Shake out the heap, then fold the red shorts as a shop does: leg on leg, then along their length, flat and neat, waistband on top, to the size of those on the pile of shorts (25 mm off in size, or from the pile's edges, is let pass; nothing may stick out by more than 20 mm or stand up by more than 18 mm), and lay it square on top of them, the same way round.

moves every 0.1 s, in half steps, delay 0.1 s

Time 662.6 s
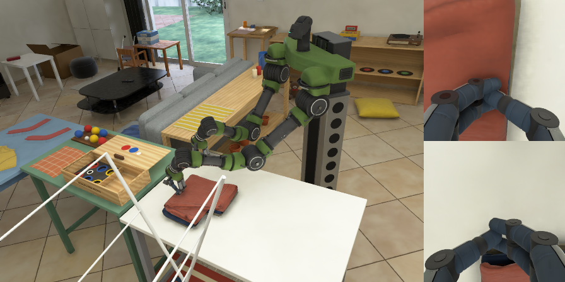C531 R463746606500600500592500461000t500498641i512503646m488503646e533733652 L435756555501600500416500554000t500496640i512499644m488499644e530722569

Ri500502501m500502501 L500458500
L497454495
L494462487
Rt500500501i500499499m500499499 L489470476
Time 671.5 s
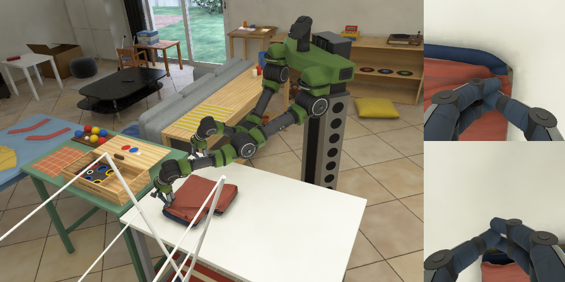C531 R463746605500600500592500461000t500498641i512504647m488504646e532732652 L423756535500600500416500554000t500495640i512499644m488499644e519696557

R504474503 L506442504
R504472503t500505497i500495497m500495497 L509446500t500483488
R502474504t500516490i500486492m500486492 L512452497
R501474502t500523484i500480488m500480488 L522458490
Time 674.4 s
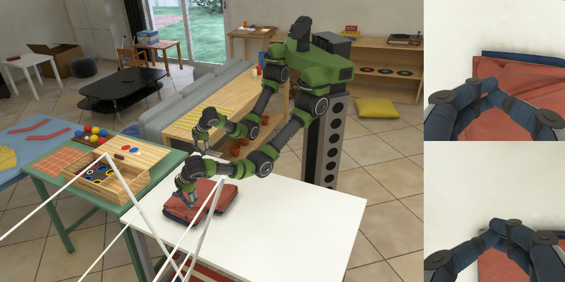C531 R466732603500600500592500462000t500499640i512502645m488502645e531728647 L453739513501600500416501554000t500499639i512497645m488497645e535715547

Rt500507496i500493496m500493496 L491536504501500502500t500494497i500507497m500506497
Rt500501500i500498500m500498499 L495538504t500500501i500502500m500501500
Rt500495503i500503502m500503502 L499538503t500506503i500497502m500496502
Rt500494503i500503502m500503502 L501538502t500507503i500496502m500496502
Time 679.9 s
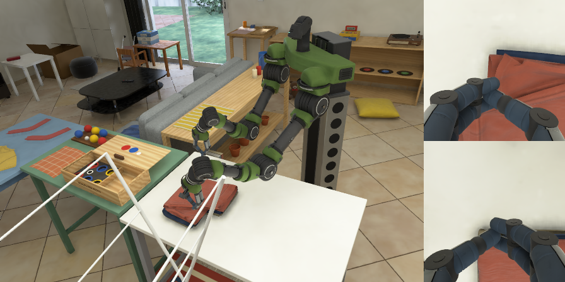C531 R466732603500600500592500462000t500497641i512504646m488504647e531728647 L462737509500600500416500554000t500497641i512497645m488497645e540720545

L554484484t500507503i500498501m500497501
Ri500501500 L541490488i500498501
hold
Lt500505502
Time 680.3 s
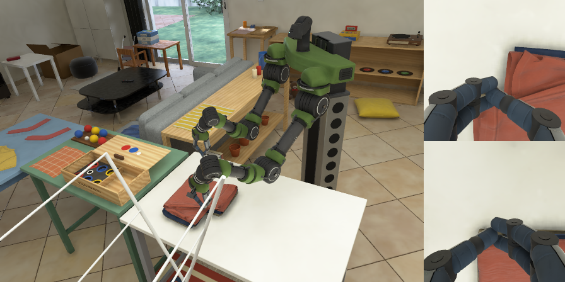C531 R466732603500600500592500462000t500495643i512505647m488505647e531728647 L469735506500600500416500554000t500499641i512495646m488495646e542722544

Rt500506497i500495497m500495497 L505498502i500499500
Rt500517490i500486492m500486492 Lt500505502
Rt500523484i500480488m500480488 Lt500505502
Rt500515491i500486493m500486493
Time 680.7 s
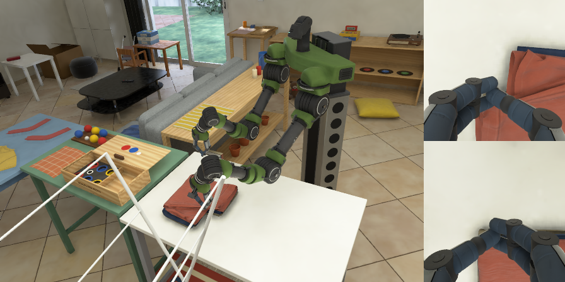C531 R466732603500600500592500462000t500499640i512502645m488502645e531728647 L469735506500600500416500554000t500500641i512495646m488495646e543722544

Rt500506497i500493497m500493497 L495498504t500507503i500497501m500497501
Rt500501500i500498500m500498500 L486498507t500509503i500495501m500495501
Rt500495503i500503502m500503502 L472500511t500517503i500489501m500489501
Rt500494503i500503502m500504502 L463504515t500510502i500494501m500494501
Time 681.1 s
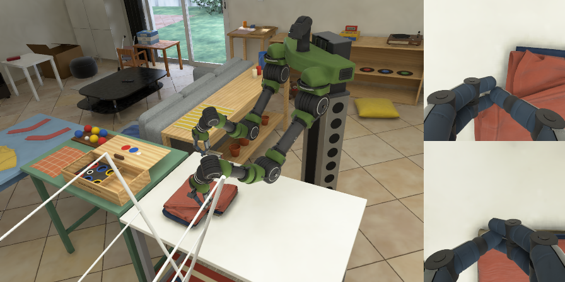C531 R466732603500600500592500462000t500499640i512502645m488502645e531728647 L468735507500600500416500554000t500506643i512492647m488492647e543722544

L457508518t500511501i500491501m500491501
L454512519t500505501i500496500m500496500
L451516518t500507501i500493500m500493500
L451522518t500502500i500497499m500497499
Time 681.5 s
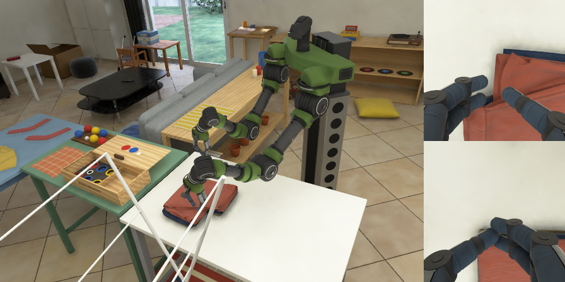C531 R466732603500600500592500462000t500495642i512505647m488505647e531728647 L461737509501600500416501554019t500519645i512483647m488483647e539718545

Rt500500499i500499500m500499500 L453526518t500504500i500495499m500495499
Rt500511494i500491495m500489495 L457530518499498503500m500497500
Rt500520487i500483490m500481490 L463534515i500498500
Rt500522485i500481488m500480488 L466538516
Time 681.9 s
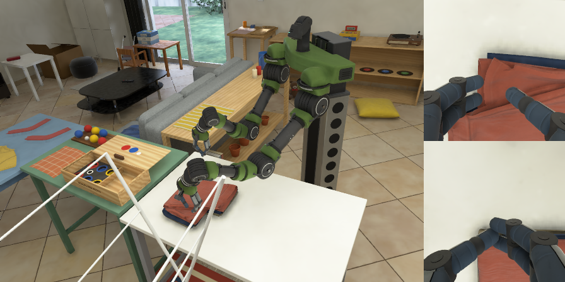C531 R466732603500600500592500462000t500499640i512502645m488501645e531728647 L453742512500600500416500554027t500522645i512479646m488479647e536716547

Rt500513492i500488494m500487493 L471542514m500501500
Rt500506497i500494498m500493497 L478546510m500501500
Rt500499500i500499500m500499499 L486546507
Rt500494503i500503502m500503502 L494546505
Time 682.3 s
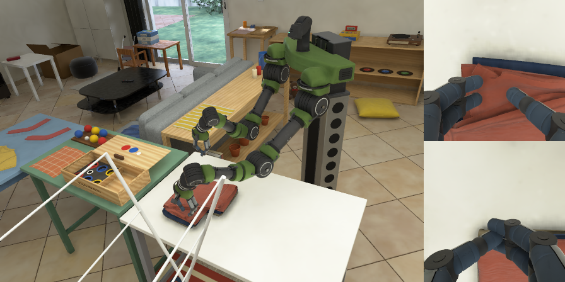C531 R466732603500600500592500462000t500500639i512502645m488501645e531728647 L449749513500600500415500553027t500523645i512479647m488479647e535716548

Rt500493503i500504502m500504502 L497540504
L502534504
Ri500503501 L502524504
hold
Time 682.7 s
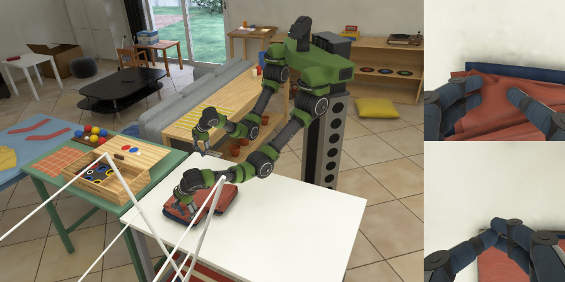C531 R466732603500600500592500462000t500494642i512505647m488504647e531728647 L449755513500600500415500553027t500523645i512479647m488479647e536718549

Rt500506497i500495497m500495497
Rt500518491i500485492m500486492 Lt500499501
Rt500525485i500479488m500480488
Rt500518489i500484491m500484491 Li500501500
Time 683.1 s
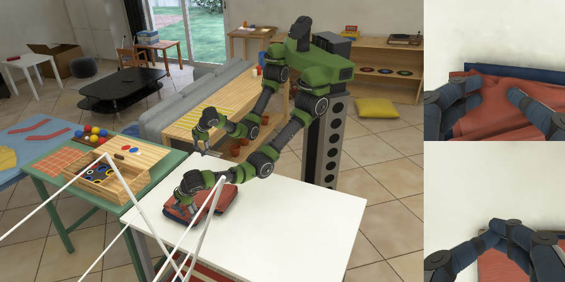C531 R467732603500600500592500462000t500499640i512502645m488502645e531728647 L449756513500600500415500553027t500522645i512479647m488479647e536718549

Rt500509494i500490495m500490495
Rt500503498i500496498m500496498 L503500501504500498500
Rt500497502i500501501m500500501 L503502501508500494500
Rt500494503i500504502m500504502 L503502501514500491500m500499500
Rt500494503 L501502502519500489500m500499500
